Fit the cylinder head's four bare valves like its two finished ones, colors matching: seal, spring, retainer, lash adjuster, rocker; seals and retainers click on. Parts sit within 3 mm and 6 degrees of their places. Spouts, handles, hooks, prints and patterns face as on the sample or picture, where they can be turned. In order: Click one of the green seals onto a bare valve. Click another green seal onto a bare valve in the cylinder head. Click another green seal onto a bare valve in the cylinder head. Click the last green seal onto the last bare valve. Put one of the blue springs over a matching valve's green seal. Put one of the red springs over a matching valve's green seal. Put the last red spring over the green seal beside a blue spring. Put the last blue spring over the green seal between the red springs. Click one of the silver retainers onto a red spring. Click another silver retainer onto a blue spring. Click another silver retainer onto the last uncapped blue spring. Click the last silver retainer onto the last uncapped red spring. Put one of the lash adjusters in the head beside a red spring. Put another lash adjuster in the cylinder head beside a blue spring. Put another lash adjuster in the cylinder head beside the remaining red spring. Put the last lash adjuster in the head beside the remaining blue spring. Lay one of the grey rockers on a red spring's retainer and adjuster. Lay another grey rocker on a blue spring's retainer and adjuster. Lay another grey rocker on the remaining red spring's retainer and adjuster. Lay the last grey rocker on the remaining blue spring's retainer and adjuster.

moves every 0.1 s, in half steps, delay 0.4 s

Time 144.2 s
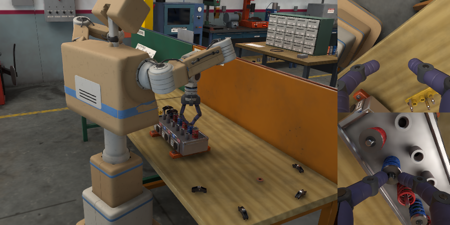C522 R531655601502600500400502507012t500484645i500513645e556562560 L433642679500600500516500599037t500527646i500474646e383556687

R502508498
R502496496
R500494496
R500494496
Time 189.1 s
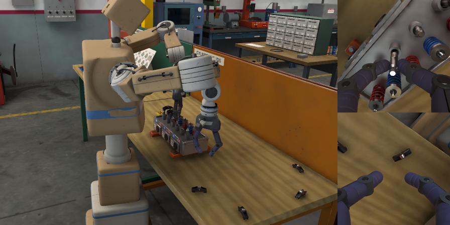C522 R539641501500600500417500556028t500478646i500522646e520557454 L516651608499600497533503594007t500511646i500488646e498556655

hold
Lt500492497i500514494
hold
hold
L496506502498500500500
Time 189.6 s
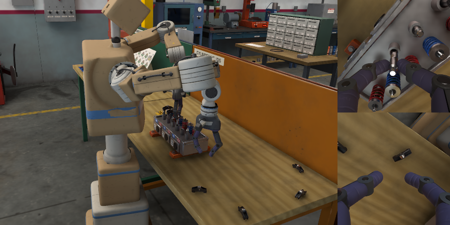C522 R539641501500600500417500556028t500478646i500522646e520557454 L516651608500600497533503594007t500511646i500488646e498556655

L496516500
L498522500
L498526502
L496524502
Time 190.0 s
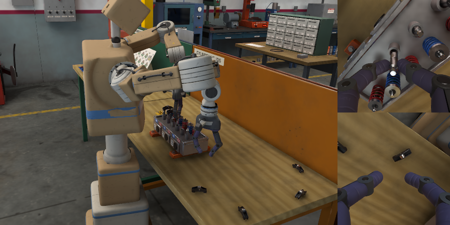C522 R539641501500600500417500556028t500478646i500522646e520557454 L516652608500600497533503594007t500512646i500488646e498556655

L496520502
hold
hold
hold
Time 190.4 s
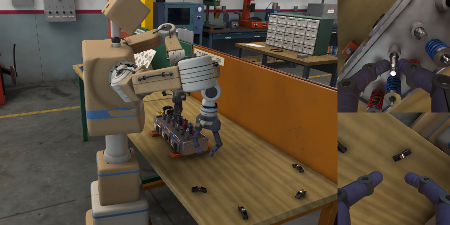C522 R539641501500600500417500556028t500478646i500522646e520557454 L516657608499600496533504594007t500512646i500488646e500561655

Lt500494498i500510496
Lt500498500i500504499
Lt500501500i500499500
Lt500503500i500497500
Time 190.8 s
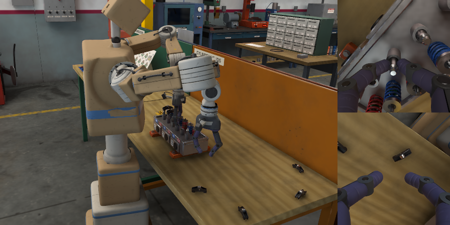C522 R539641501500600500417500556028t500478646i500522646e520557454 L516659608499600496533504594007t500512646i500488646e500562655

Lt500505500i500495500
Lt500504500
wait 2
L496494500
L498470500
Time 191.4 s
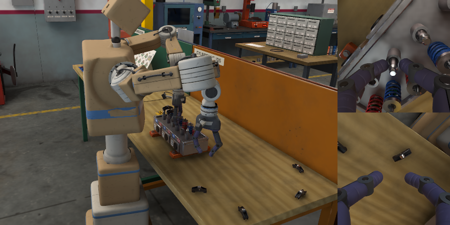C522 R539641501500600500417500556028t500478646i500522646e520557454 L516659608499600496533504594016t500517646i500484647e500562655

L497442508t500502500i500499500
L492428536
L488430565t500501500i500499500
L486448589
L485466603502500502500
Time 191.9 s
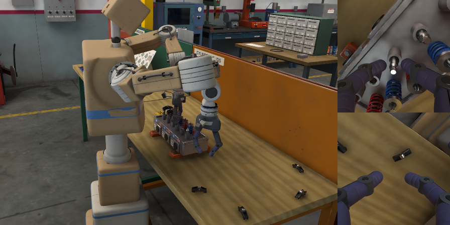C522 R539641501500600500417500556028t500478646i500522646e520557454 L516655608500600496533504594018t500517646i500483647e499558656

L483478609e445486573
L483486609502502500500e441492568
L483496611e441504566
L483506611504500500500e444512562
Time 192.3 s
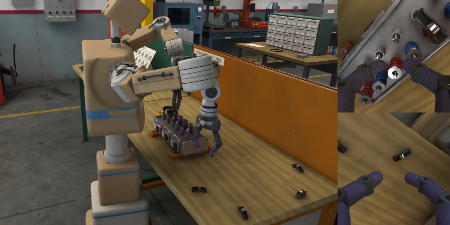C522 R539641501500600500417500556028t500478646i500522646e520557454 L514642623500600496533504594021t500519646i500482647e488551672

L483514611e446518555
L485520609e449524551
L485530605e453528543
L483540603e460530535
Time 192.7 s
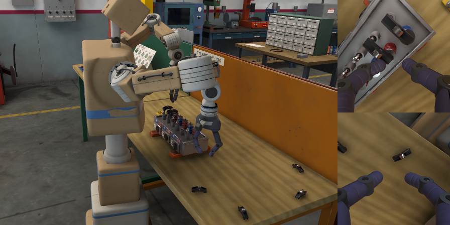C522 R539641501500600500417500556028t500478646i500522646e520557454 L511641646499600496534504594021t500519646i500482647e475551687

L486548597504500498500
L486556591
L486566583e482558523
L489572577e485566521
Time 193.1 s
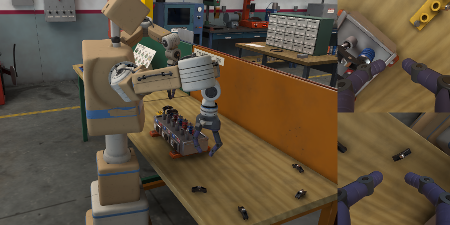C522 R539641501500600500417500556028t500478646i500522646e520557454 L508647670499600497534503594021t500519646i500482647e464557697

L490572563504500498500e489560515
L493562548e500548506
L494538526e500530504
hold
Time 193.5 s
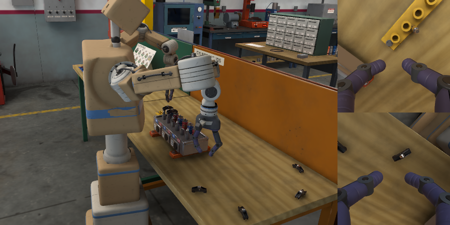C522 R539641501500600500417500556028t500478646i500522646e520557454 L505660689499600498534502594021t500519646i500482647e458568703

hold
L500496498
hold
hold
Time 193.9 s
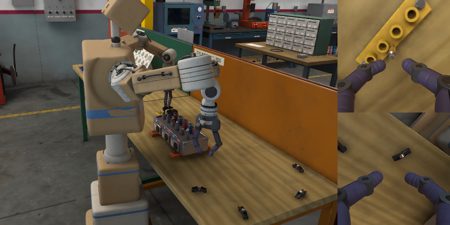C522 R539641501500600500417500556028t500478646i500522646e520557454 L504671698500600499534501594021t500519646i500482647e457575704

hold
hold
L498496496
L498496494
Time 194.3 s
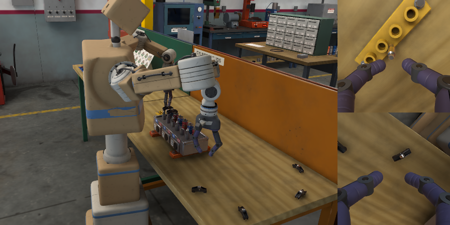C522 R539641501500600500417500556028t500478646i500522646e520557454 L504671698500600500534500594021t500519646i500482647e457575704

hold
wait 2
L494516500
L490532499t500499500i500502500
L490536499t500495499i500507498
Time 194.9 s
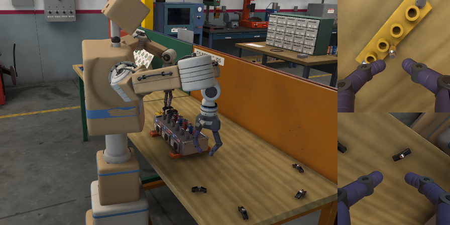C522 R539641501500600500417500556028t500478646i500522646e520557454 L504671698500600500534500594021t500519646i500482647e457575704

L494530498t500499500i500501500
L498518498t500499500i500501500
Li500498501
hold
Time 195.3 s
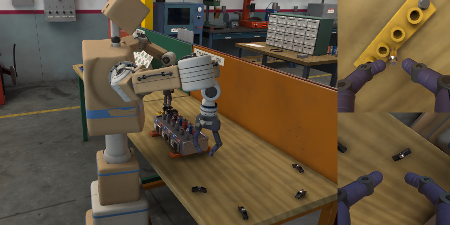C522 R539641501500600500417500556028t500478646i500522646e520557454 L503677698500600500534500594018t500518646i500483647e458577704

Lt500495500i500505500
hold
Lt500495500
Lt500499500i500501500
Lt500496498i500506497
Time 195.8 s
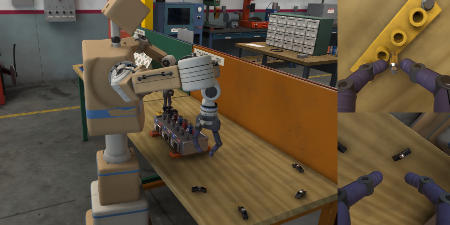C522 R539641501500600500417500556028t500478646i500522646e520557454 L503680697500600500534500594015t500516646i500485647e458579704

Lt500493497i500511496
Lt500491496i500514494
hold
hold
L498468498
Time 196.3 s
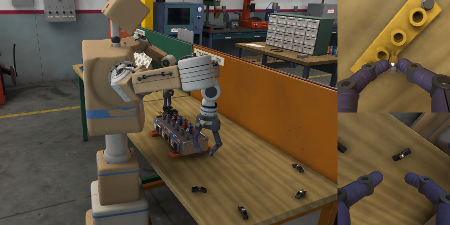C522 R539641501500600500417500556028t500478646i500522646e520557454 L503679698500600500534500594008t500513646i500488647e458579704

L499440492
L502424468
L508418440
L511418427
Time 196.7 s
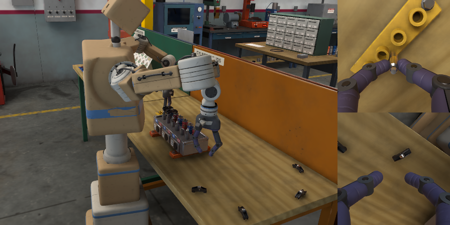C522 R539641501500600500417500556028t500478646i500522646e520557454 L503679698500600500534500594007t500512646i500489646e458578704

L513422421e533456480
L516426415e542442471
L514428413e545434463
L514432411e545434457
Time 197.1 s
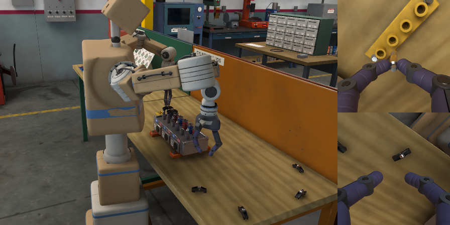C522 R538641501500600500417500556028t500478646i500522646e520557454 L504663689501600500534500594004t500511645i500490646e458571703

L514436411e543442455
L514440407e544440445
L514446405e544446441
L516452403e546458439
